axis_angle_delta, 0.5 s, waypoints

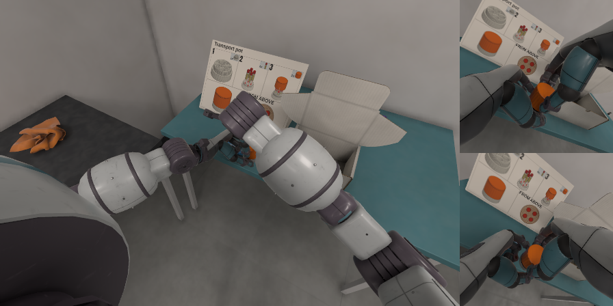R 576 201 133, 0 -1 -100, 100 -6 0, 49, tips 23 22 153, 34 92 155, 9 91 154. L 576 208 89, 30 -82 -49, -94 -35 2, 37, tips 21 -18 154, 22 -95 155, 9 -56 78. Base. Head 29 50. Camera 121 38 673, 56 31 -77, 48 -88 0

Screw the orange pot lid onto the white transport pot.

right position: 0.1 -0.2 0.0; rotation: 0.01 0.01 1.00 24.8; gripper: 3.4; thumb: 0.2 3.5 -0.9; index: -0.2 -1.9 -0.4; middle: 0.0 -1.5 -0.5
left position: 0.4 0.2 0.0; rotation: -0.01 0.02 -1.00 16.4; gripper: 4.4; thumb: 0.0 0.4 -0.1; index: 0.0 -0.7 0.0; middle: 0.0 0.1 1.2
base: 0.0 0.0 0.0
